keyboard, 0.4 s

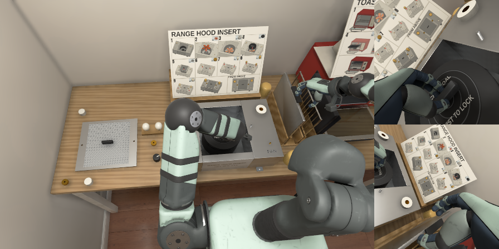R 436 657 473, 0 100 1, -50 -1 87, 48, tips 12 9 105, 20 69 106, 5 70 105, -8 34 55. L 166 858 452, 0 100 1, -2 1 -100, 9, tips 13 -28 104, 20 -51 104, 6 -50 105, -8 -36 47. Base. Camera 975, 1 87 49, 100 -1 0

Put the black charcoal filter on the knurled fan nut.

L> f7 x9
